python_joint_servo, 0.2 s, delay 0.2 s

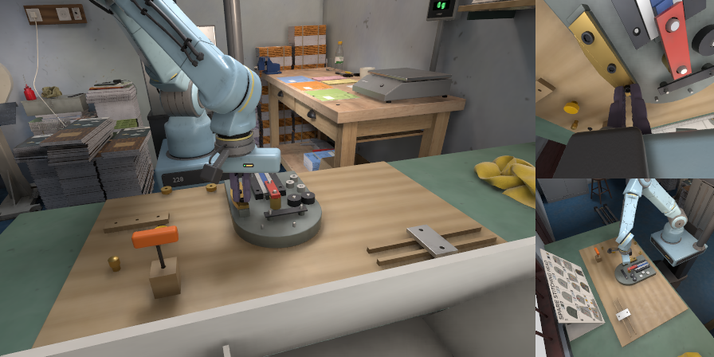R joints 23 42 49 110 -58 57 -127, 529 95 76, 0 0 -100, 32 95 0, 8. Torso joints 506. Camera 1021 46 349, -88 19 -44, 23 97 -4
arm.servo_j([0.400, 0.736, 0.861, 1.917, -1.011, 0.987, -2.215])
arm.gripper.move(0.008)
torso.move(0.506)

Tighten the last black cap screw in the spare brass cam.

arm.servo_j([0.353, 0.705, 0.787, 1.915, -0.931, 0.953, -1.863])
arm.gripper.move(0.000)
